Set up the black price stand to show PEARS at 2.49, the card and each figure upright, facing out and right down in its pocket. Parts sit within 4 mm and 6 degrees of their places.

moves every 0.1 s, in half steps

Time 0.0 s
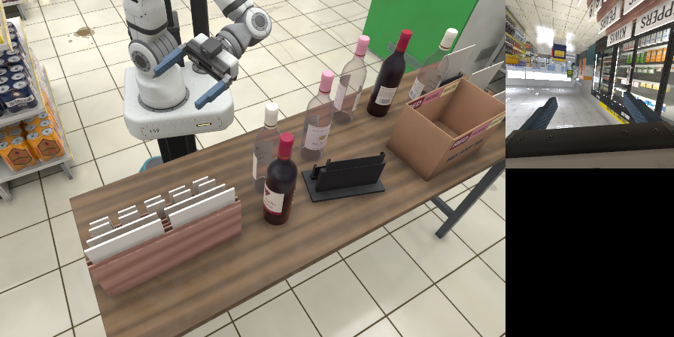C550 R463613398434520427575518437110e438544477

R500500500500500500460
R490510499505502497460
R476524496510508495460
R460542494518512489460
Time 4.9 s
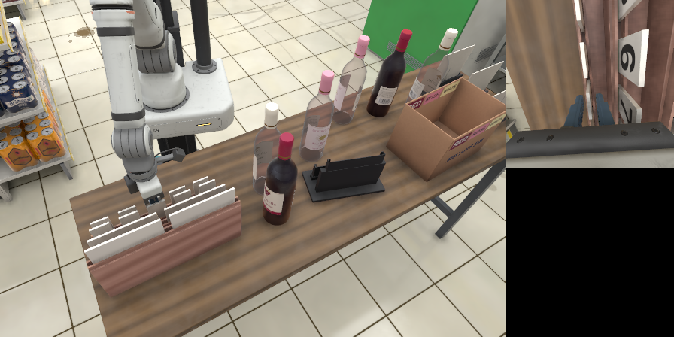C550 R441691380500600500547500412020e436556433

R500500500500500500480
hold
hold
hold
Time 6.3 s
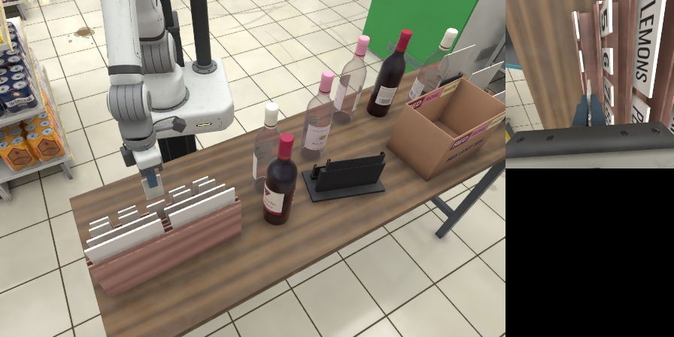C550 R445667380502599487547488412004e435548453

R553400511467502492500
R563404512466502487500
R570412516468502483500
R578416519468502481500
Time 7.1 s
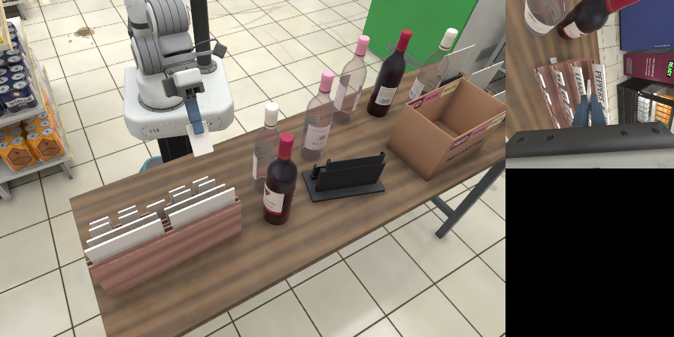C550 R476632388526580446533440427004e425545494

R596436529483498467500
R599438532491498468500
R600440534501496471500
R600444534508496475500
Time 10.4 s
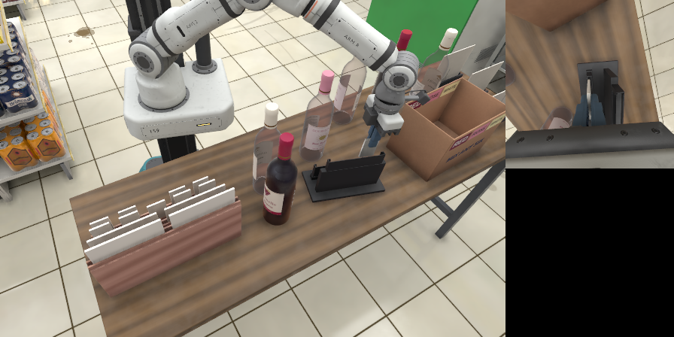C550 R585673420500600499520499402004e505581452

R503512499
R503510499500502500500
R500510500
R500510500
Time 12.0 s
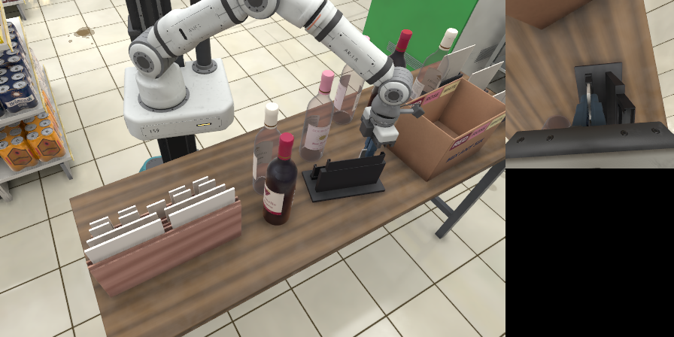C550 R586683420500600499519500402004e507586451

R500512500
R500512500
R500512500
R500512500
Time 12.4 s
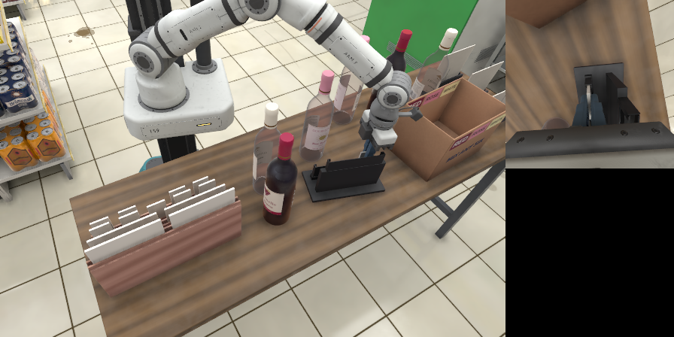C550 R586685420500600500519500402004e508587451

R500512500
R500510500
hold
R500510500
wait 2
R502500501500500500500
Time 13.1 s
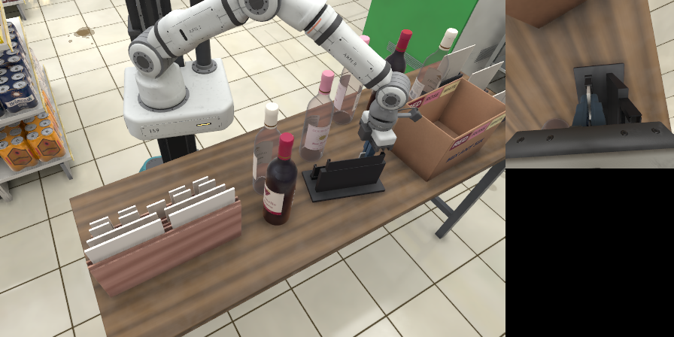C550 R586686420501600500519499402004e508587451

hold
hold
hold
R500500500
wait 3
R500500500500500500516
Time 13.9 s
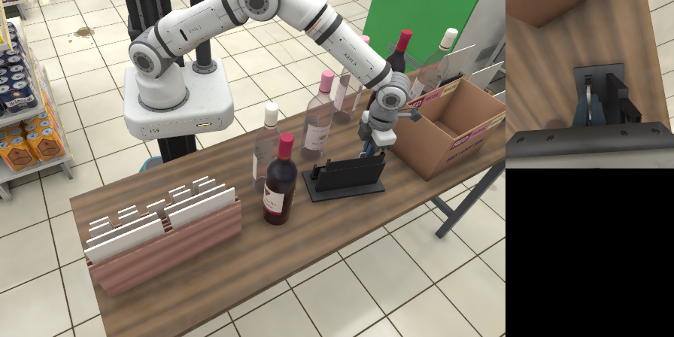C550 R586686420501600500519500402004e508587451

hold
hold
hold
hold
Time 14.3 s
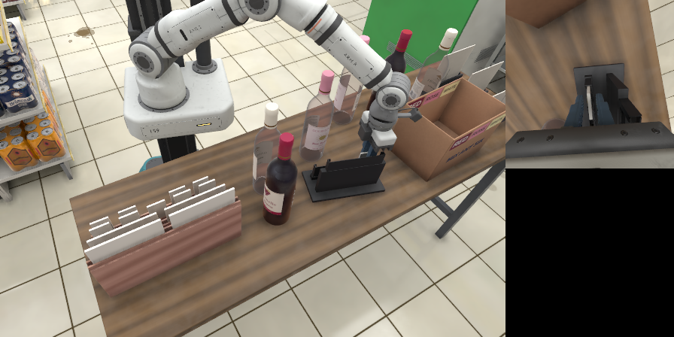C550 R586686420501600500519500402020e508587451

R500484500
R500464500
R495432496499500496500
R487408488497500491500
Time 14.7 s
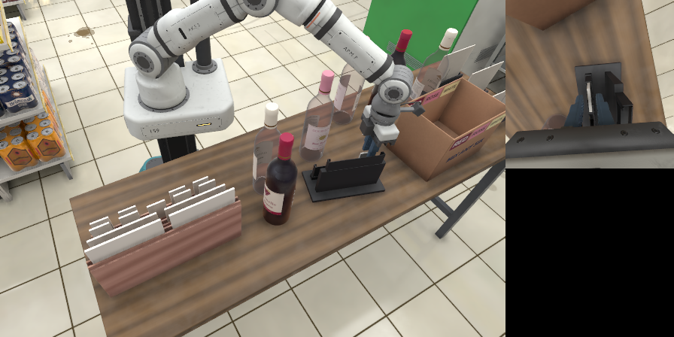C550 R585679419502600499519499402020e506583451

R474394477492500480500
R464396469488498473500
R453402462484498470500
R447408456481498469500
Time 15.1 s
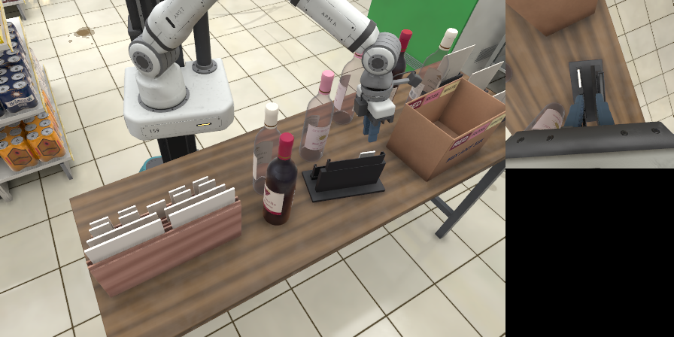C550 R578658413519598491519488403020e489566454

R441414454478498470500
R436416452478496470500
R430420450476496471500
R425426451473498472500
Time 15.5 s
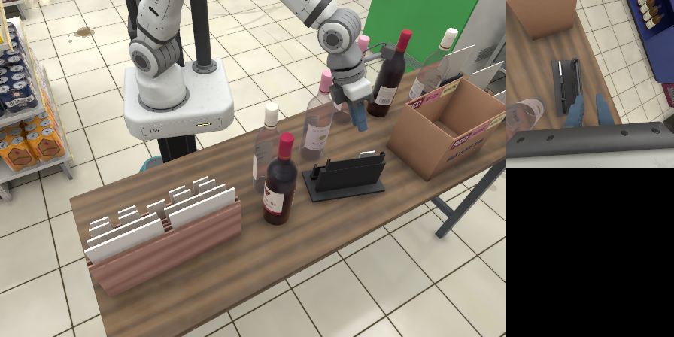C550 R565640403540589477516468407020e468553460

R420430454470500476500
R415434456469500478500
R407442462471498485500
R398450470475500492500
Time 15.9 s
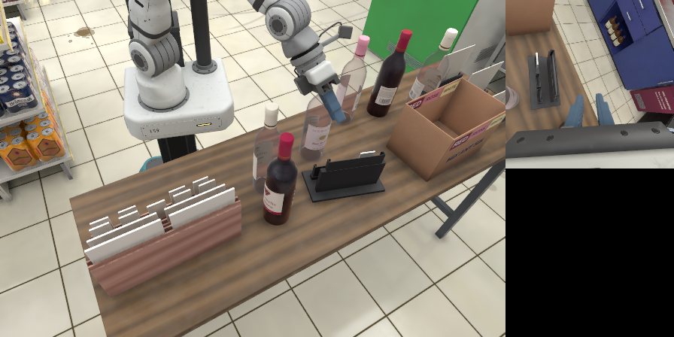C550 R547627394554574460510447416020e448546469

R393462480479500502500
R387474487483500507500
R385488486486502512500
R385500480487504515500
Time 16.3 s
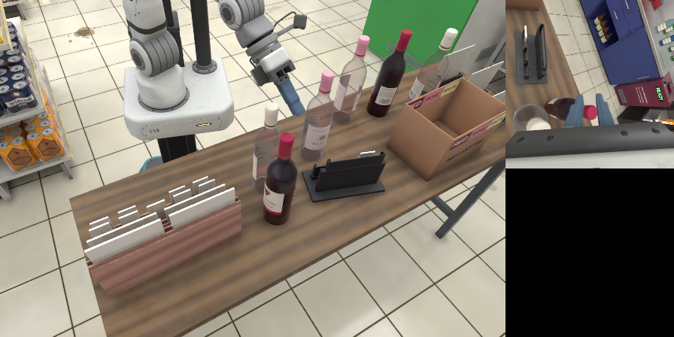C550 R524621391552570450512436424020e433544479

R386516474488502519500
R388532468489502520500
R391544465491504522500
R393550466493504523500
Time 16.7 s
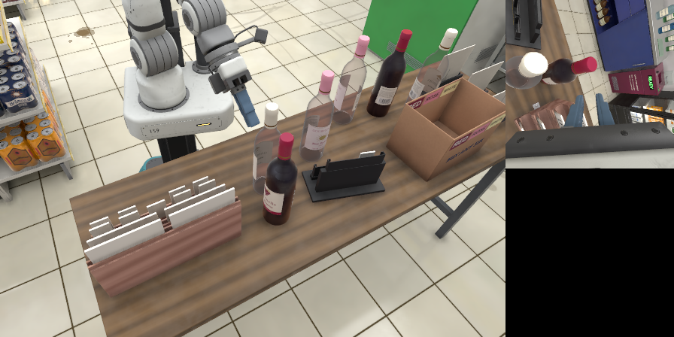C550 R501626385541571443519432429020e428544486

R393552468496502526500
R392554470498502527500
R394558470502502526500
R394558470508502528500
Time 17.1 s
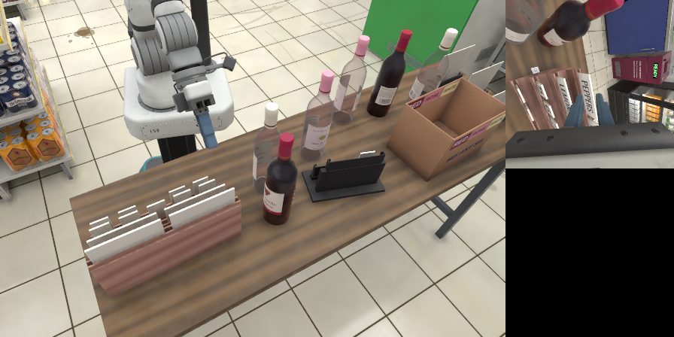C550 R479637379528576441530435430020e430544485

R393560472514502528500
R393560474521502528500
R392562478528502526500
R393562479532500525500
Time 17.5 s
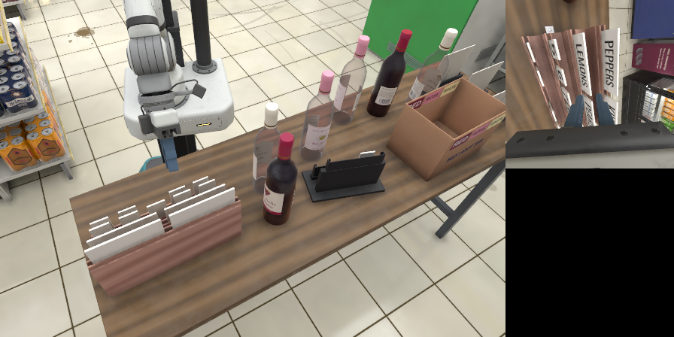C550 R457649374512587452541451423020e433544475

R395564479533498521500
R397564480536498518500
R399564482538500512500
R400562483539500510500
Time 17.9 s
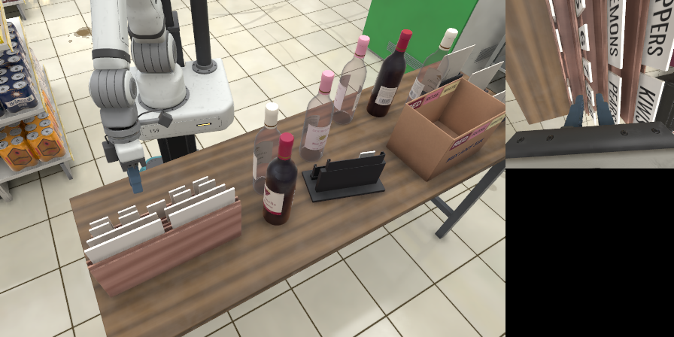C550 R436662370502597475546477414020e432547456

R402562483536498505500
R407564483533498502500
R419560485525500502500
R435552486515500500500
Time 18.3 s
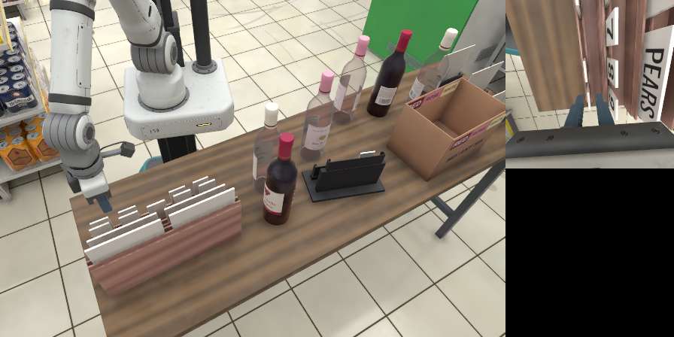C550 R417675366500600498548498412020e426555436

R461542492
R482538496502500501500
R498526499
hold
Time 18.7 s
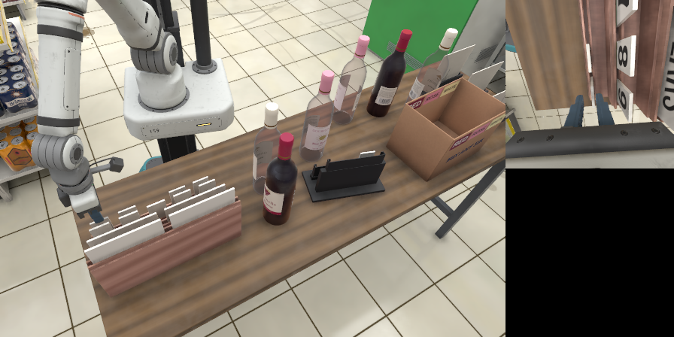C550 R411683365500600501548501412020e423559429

hold
hold
R499514496
R499530491498502499500
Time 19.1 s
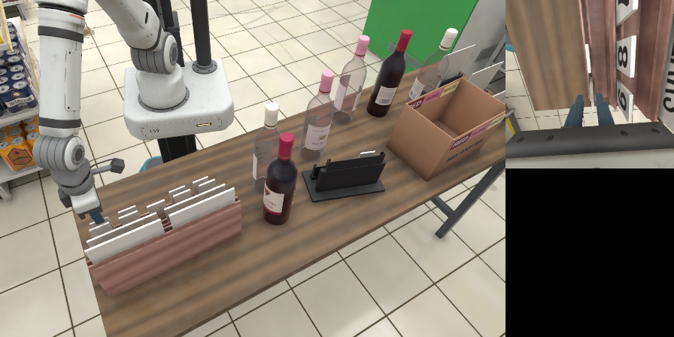C550 R412684365500600501548501412020e423559428

R498538493
R499532497
R500518500
hold
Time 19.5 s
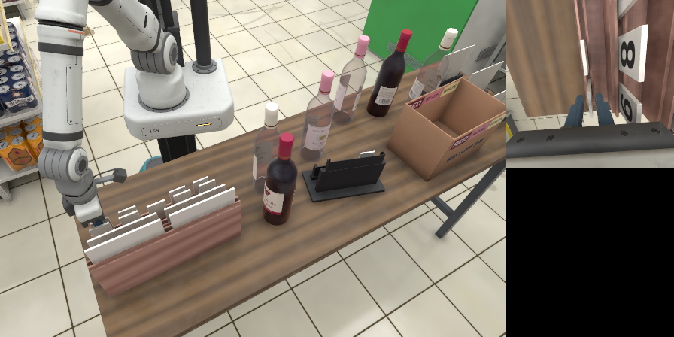C550 R411690364500600500547500412020e422562424

hold
R500500500500500500480
hold
hold
hold
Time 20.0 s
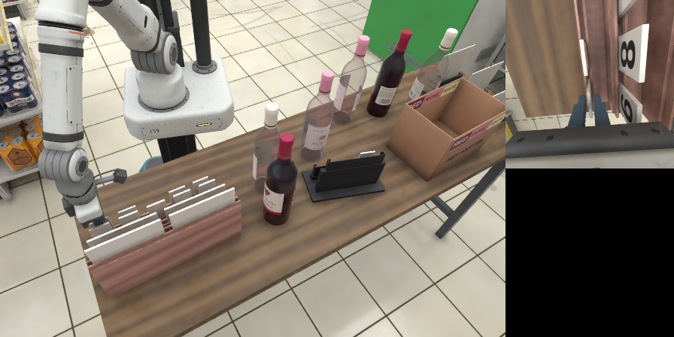C550 R411690363500600500547500412008e422562423

hold
hold
hold
hold
R500474500
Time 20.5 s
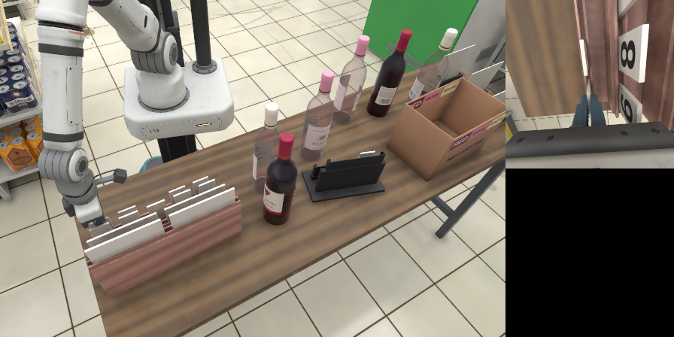C550 R411690364500600500547500412004e422562423

R502446501
R508416501493502502500
R519400500486502504500
R536394499476500503500
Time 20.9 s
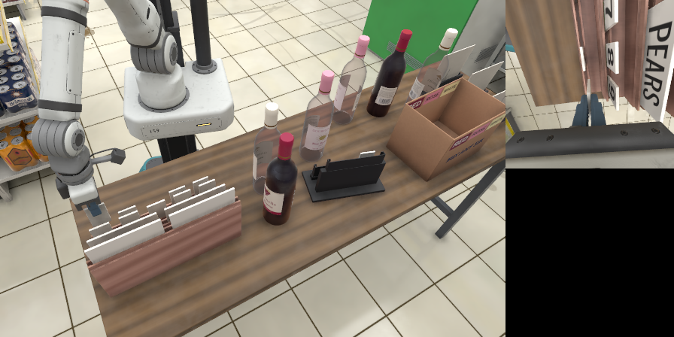C550 R413675363499600495546496411004e425555435

R551398499470500501500
R566406498465502499500
R576414499463504497500
R586422500464502493500
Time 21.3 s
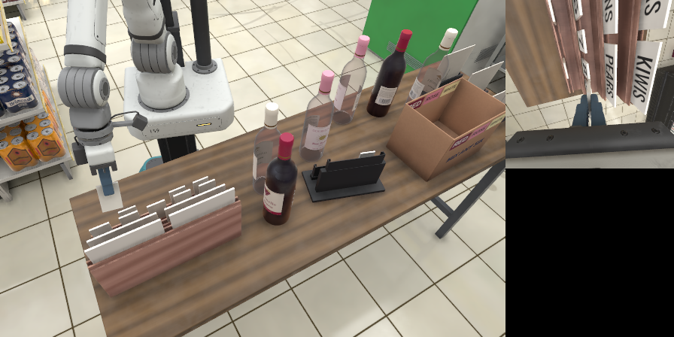C550 R428653363499595468544472415004e431547456

R592426500463502490500
R596434501463502486500
R601438505466500483500
R604444504469498478500
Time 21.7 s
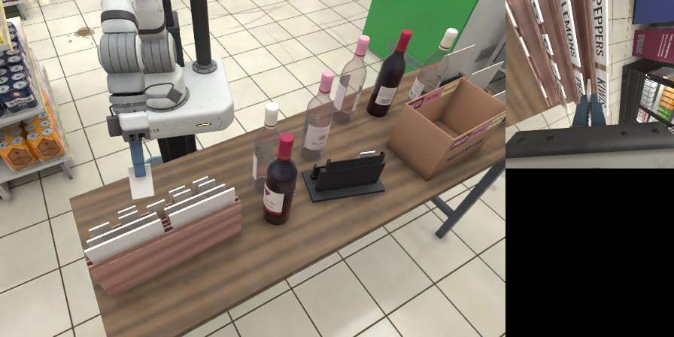C550 R449639364508583445540447425004e432544474

R608448503472498476500
R611452506481498475500
R614454511487498475500
R614458511495498475500
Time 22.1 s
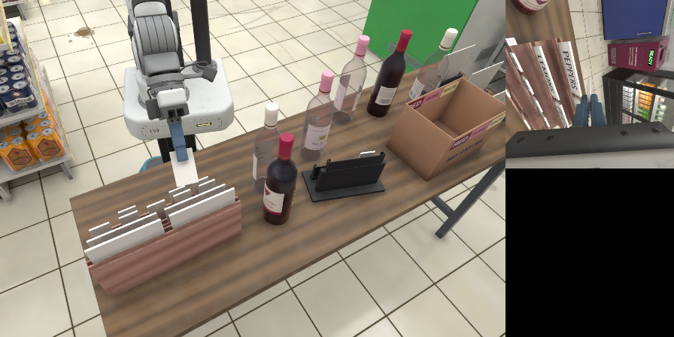C550 R471629366522573435529431433004e431544481

R614460511502496475500
R615462509505496477500
R615466507507496479500
R618470506509498480500
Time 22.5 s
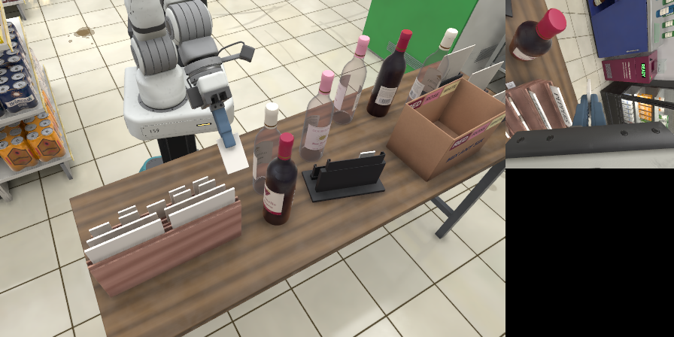C550 R495621368534570438520430432004e432544479

R618476504510498482500
R617482508510498482500
R617488516512498483500
R615500528515496486500
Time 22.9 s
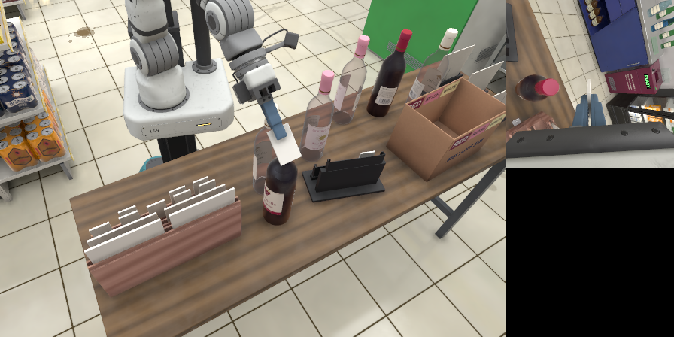C550 R519618371544570444512433426004e438544472

R612510538518496489500
R604524548525498495500
R597534558530500503500
R588544566534500511500
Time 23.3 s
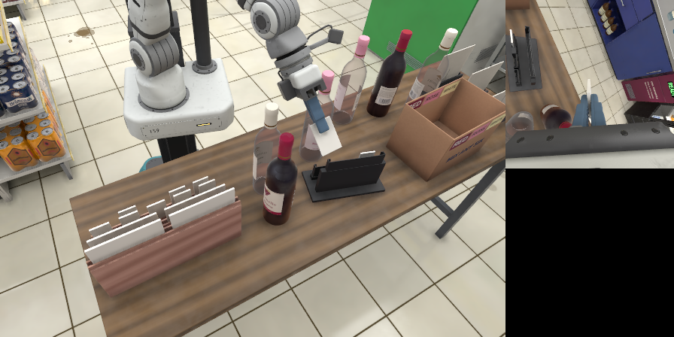C550 R540623382545579458512448415004e448546466

R578550571535500515500
R571556573534500519500
R567562574531500522500
R560568574529502526500
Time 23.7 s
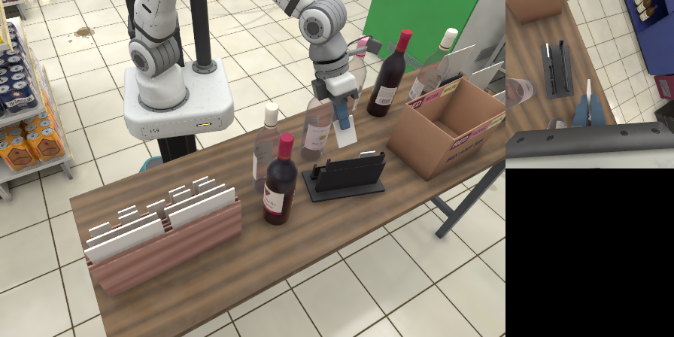C550 R555635397532592478517471406004e462551460

R553574571527502528500
R548580568524502529500
R543586564521502528500
R533588555519502527500
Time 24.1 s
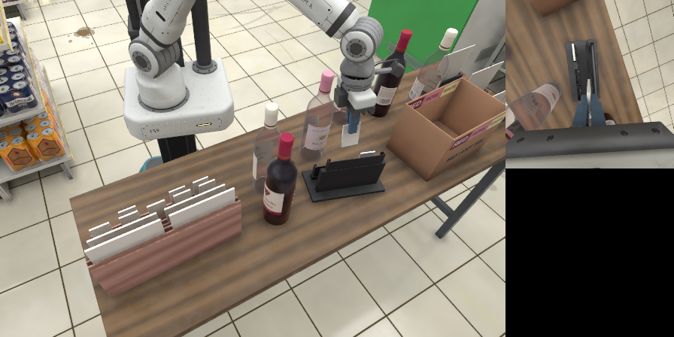C550 R565652411512599493519491402004e480560455

R524588543515502526500
R516582528509502518500
R509574518505500510500
R502558507
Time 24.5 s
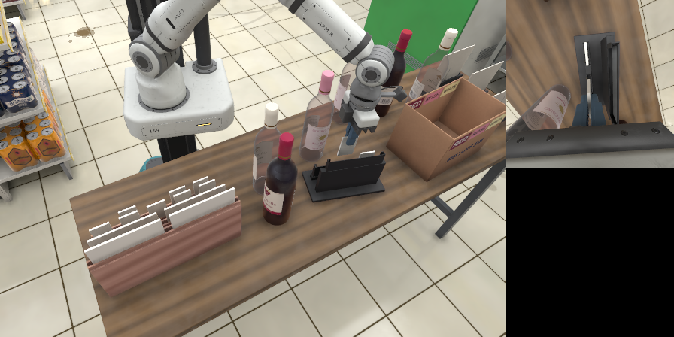C550 R568667416500600499519499402004e492569452

R499544502
R500524500
hold
hold
hold
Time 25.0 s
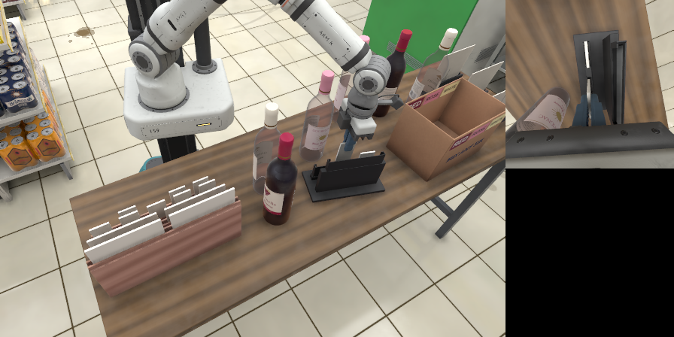C550 R568673416500600500519500402004e494571452

hold
R501500498
R501504498
R501508498
R501510498
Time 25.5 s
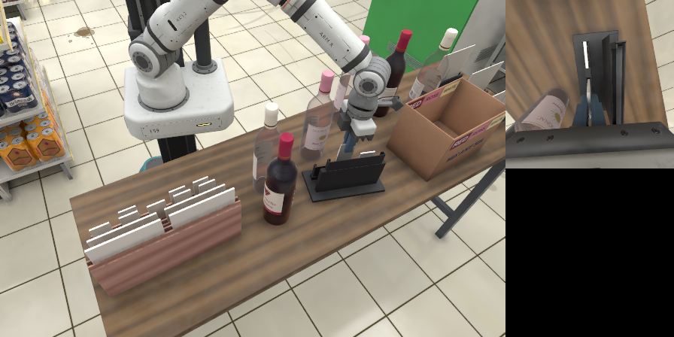C550 R568674416500600500519500402004e495572451

R500512500
R500512500
R499512502
R500512500
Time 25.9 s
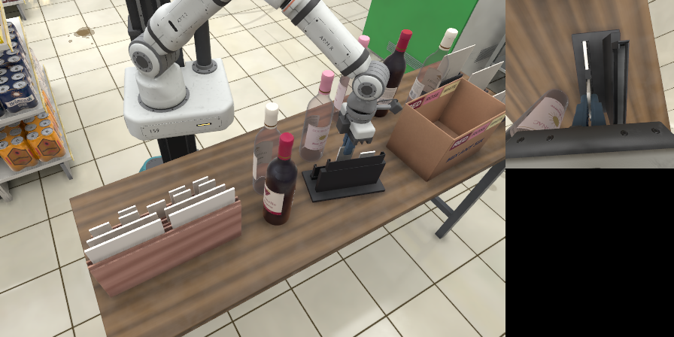C550 R568677416500600500519500402004e496573451

R500512500
R500510500
R500510500
R500512500
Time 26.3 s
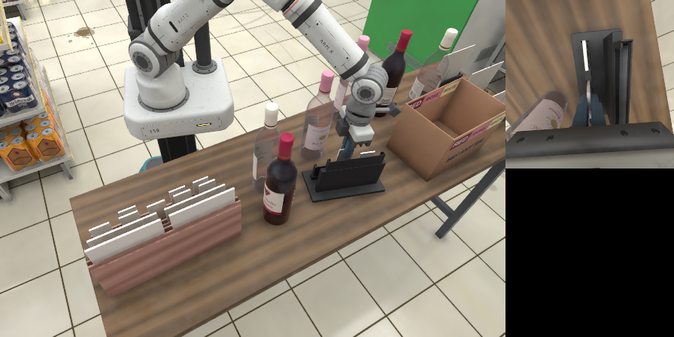C550 R568679416500600500519500402004e496574451

R500512500
R500512500
R500512500
R500512500
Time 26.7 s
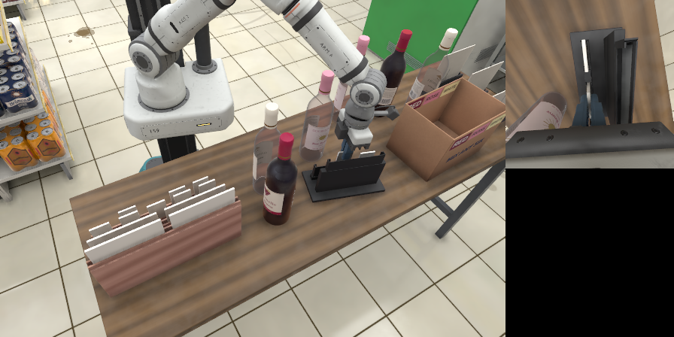C550 R568682416500600500519500402004e497575450

R500512500
R500510500
R500510500
R500510500
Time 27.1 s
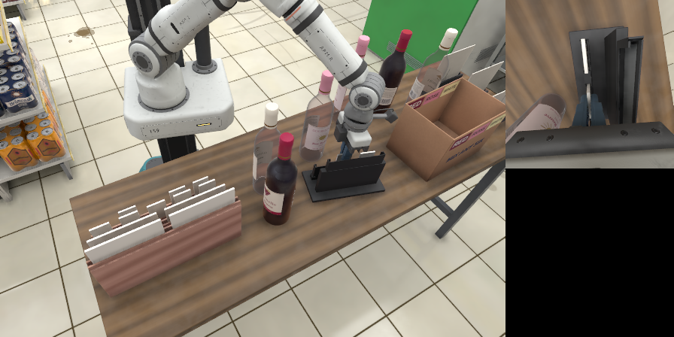C550 R568684416500600500519500402004e498576450

R500512500
R500512500
R500510500
R500506500
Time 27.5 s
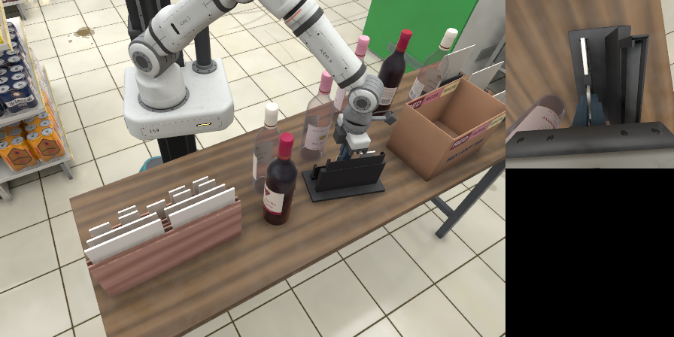C550 R568686416500600500519500402004e499576449

hold
hold
R500500500
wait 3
R500500500500500500516
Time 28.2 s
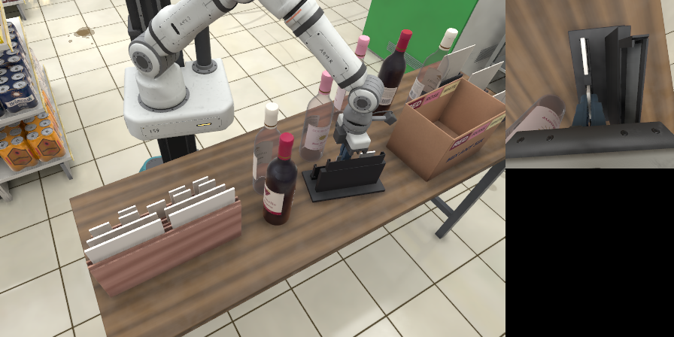C550 R568686416500600500519500402004e499576449

hold
hold
hold
R500494500
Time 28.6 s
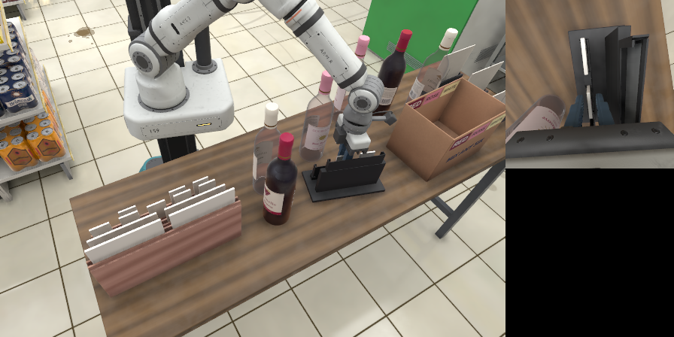C550 R568686416500600500519500402020e499576449

R500476500
R499452497
R495422488497500495500
R489404475494500487500
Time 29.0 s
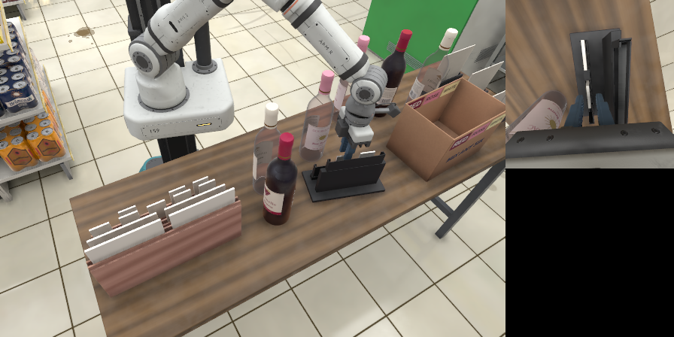C550 R568677415501600499519499402020e495572451

R481398460488500479500
R475402448483498474500
R470410438482496471500
R465414432479496472500
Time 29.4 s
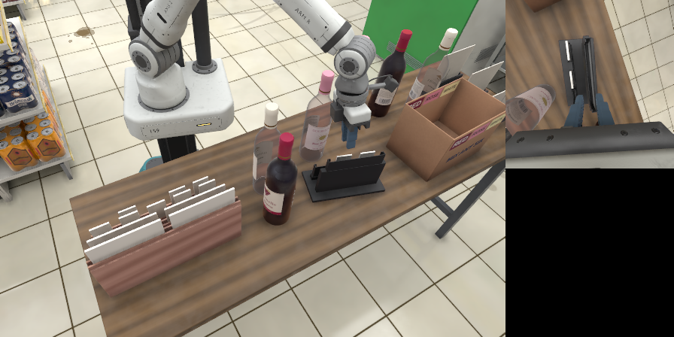C550 R563656405519598489519485403020e479560453

R462420429475496473500
R457422425472498474500
R451426423470498476500
R450430421469498478500
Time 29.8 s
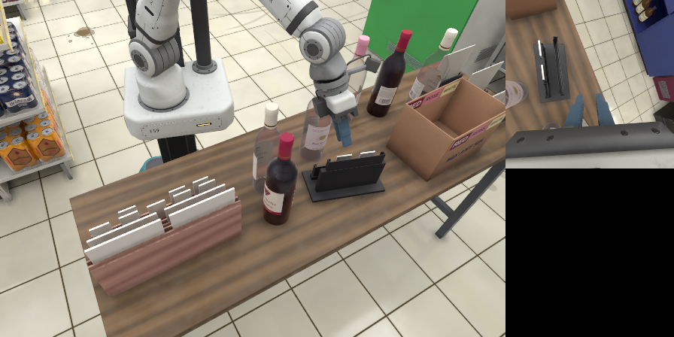C550 R554640389537588471516464408020e464552457

R445436422467498479500
R439440422466498483500
R428448424467498492500
R420456428472500497500
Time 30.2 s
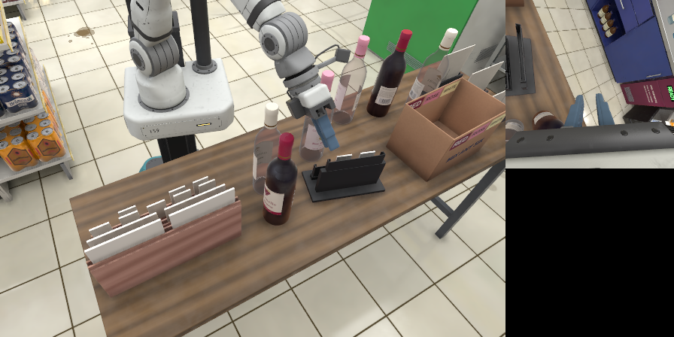C550 R543629375547576455512444418020e452548460

R409472435479502506500
R399488447484502512500
R395508462487502515500
R392526476490502518500
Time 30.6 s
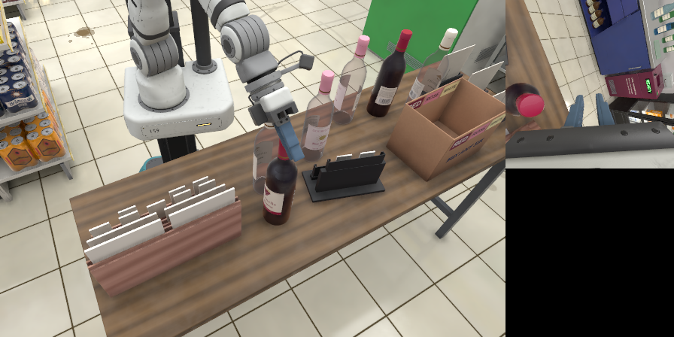C550 R521624362543570443516432428020e445546463

R390536482494500519500
R390540484496500520500
R389540486498502520500
R390540488499502523500
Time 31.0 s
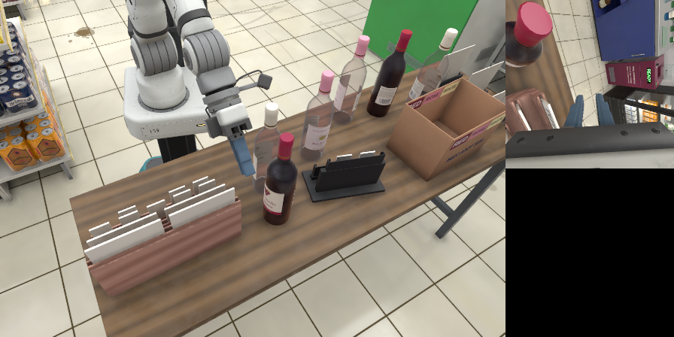C550 R498632358533573440525432431020e440545465

R390542490505500525500
R388544489513500525500
R387544491521500526500
R389544494527500528500
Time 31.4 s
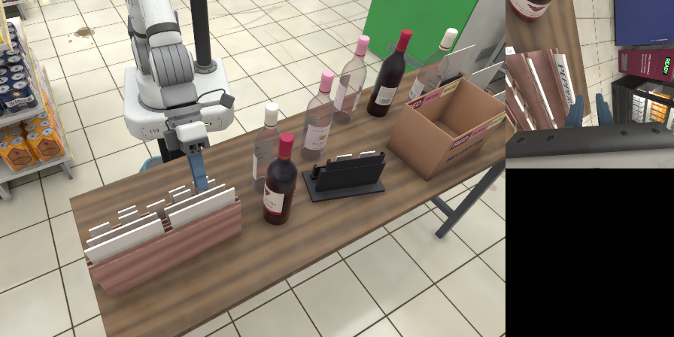C550 R475641356520582447536443426020e438546463

R391544494530500524500
R391544494533498523500
R392544495534498519500
R392544497535498515500
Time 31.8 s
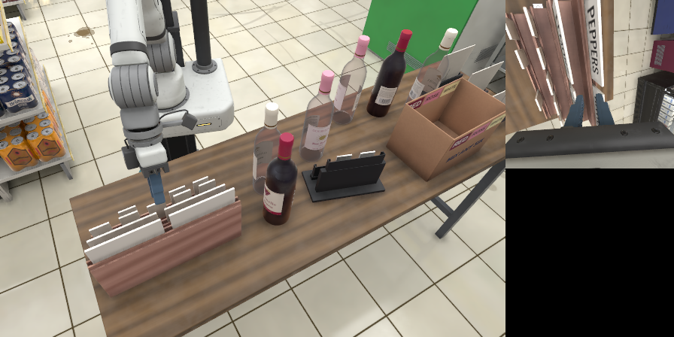C550 R455649355507593464544464418020e436548453

R394546497536498512500
R394546496535498509500
R399546495534498507500
R404544497528498503500
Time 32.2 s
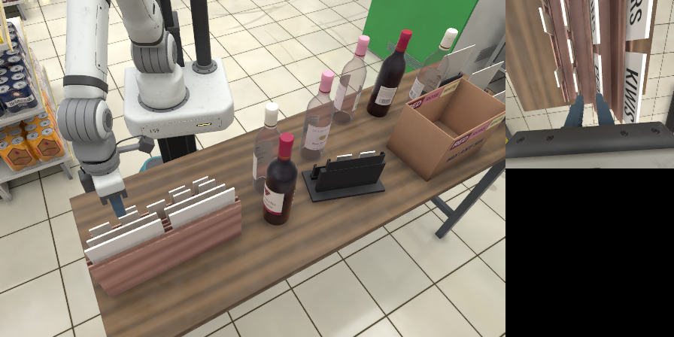C550 R431660354500600491548492412020e431553438

R422542496518500502500
R444538497
R472534497502500501500
R489530501
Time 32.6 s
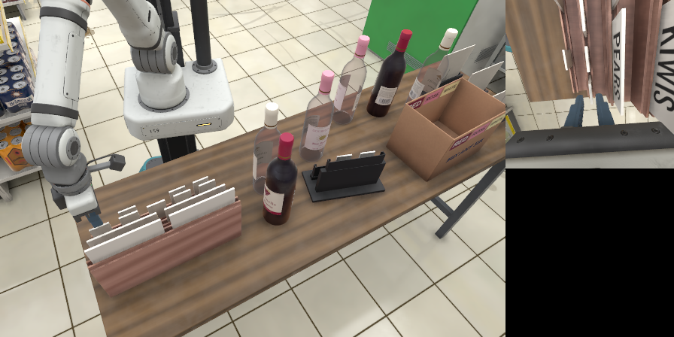C550 R418668354500600500548500412020e426558430

R498518499
hold
hold
R503518499
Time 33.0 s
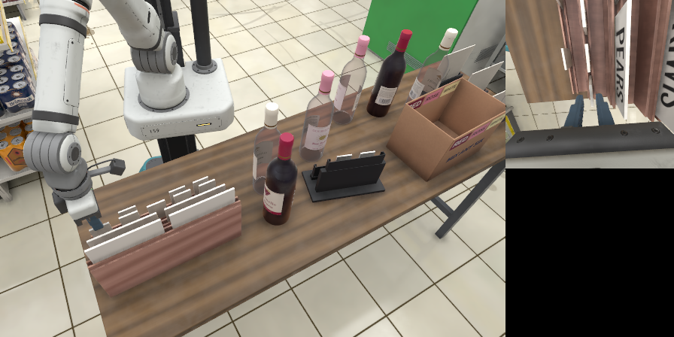C550 R418671354500600500548500412020e426559428

R503536497
R503544497
R501536498
R500522500
